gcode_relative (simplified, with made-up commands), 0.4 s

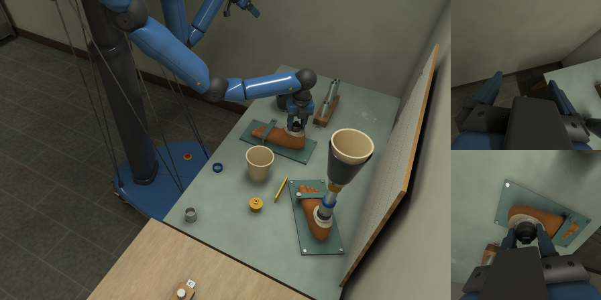R 622 -97 119, 0 0 -100, -97 -24 0, 43. L 372 506 288, 50 50 -71, 71 -71 0, 94. Base. Camera 491 -1100 1044, -10 67 -74, 99 15 0

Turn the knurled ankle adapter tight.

T1 G91 G1 X0.0 Y-0.1 Z-0.3 A0.0 B-0.1 C-18.3 S33.0
